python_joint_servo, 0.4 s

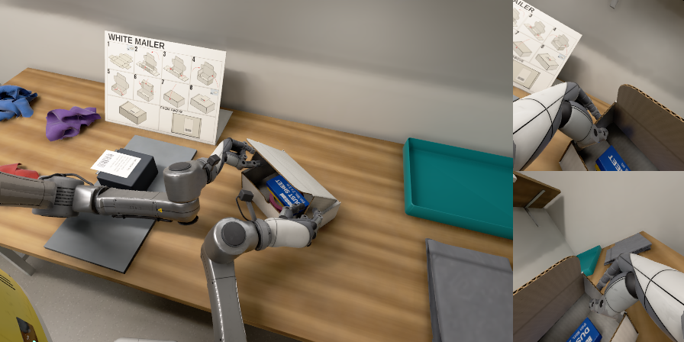R joints 23 13 -51 100 -43 -84 145, 656 -61 124, 84 32 -44, 38 -92 5, 7, tips 16 35 134, 16 69 136, 7 46 79, -11 44 71. L joints 19 26 -43 107 -32 -66 141, 675 147 123, 77 -47 -44, -54 -84 -5, 6, tips 16 -34 134, 17 -68 135, 7 -45 78, -11 -43 71. Torso joints 762. Base. Camera 266 -282 754, 45 47 -76, 74 -67 3
right.servo_j([0.409, 0.219, -0.887, 1.747, -0.748, -1.466, 2.536])
right.gripper.move(0.007)
right.move_thumb(0.016, 0.035, 0.134)
right.move_index(0.016, 0.069, 0.136)
right.move_middle(0.007, 0.046, 0.079)
right.move_ring(-0.011, 0.044, 0.071)
left.servo_j([0.325, 0.461, -0.755, 1.869, -0.562, -1.150, 2.453])
left.gripper.move(0.006)
left.move_thumb(0.016, -0.034, 0.134)
left.move_index(0.017, -0.068, 0.135)
left.move_middle(0.007, -0.045, 0.078)
left.move_ring(-0.011, -0.043, 0.071)
torso.move(0.762)
base.move(0.000, 0.000, 0.000)

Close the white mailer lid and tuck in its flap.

right.servo_j([0.372, 0.221, -0.898, 1.806, -0.775, -1.493, 2.514])
right.gripper.move(0.019)
right.move_thumb(0.014, 0.025, 0.134)
right.move_index(0.016, 0.078, 0.135)
right.move_middle(0.007, 0.047, 0.080)
left.servo_j([0.283, 0.474, -0.752, 1.931, -0.575, -1.168, 2.438])
left.gripper.move(0.020)
left.move_thumb(0.014, -0.025, 0.134)
left.move_index(0.016, -0.079, 0.135)
left.move_middle(0.007, -0.046, 0.080)
left.move_ring(-0.011, -0.044, 0.071)
